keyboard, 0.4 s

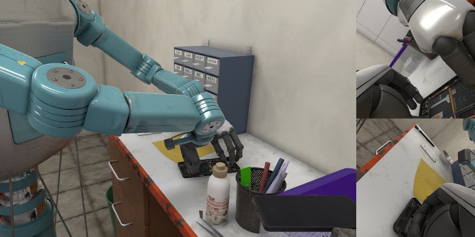R 42 394 651, 13 99 0, -26 3 97, 0, tips 18 40 106, 20 51 107, 6 44 70. L 144 373 689, 32 93 -19, -51 34 79, 22, tips 15 -28 124, 21 -65 125, 4 -65 125. Camera 398, 0 35 94, 100 -1 0

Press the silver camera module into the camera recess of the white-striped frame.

R> f11 thumb 1 6 -3 index 1 -5 -3 middle 0 0 -2 L> z5
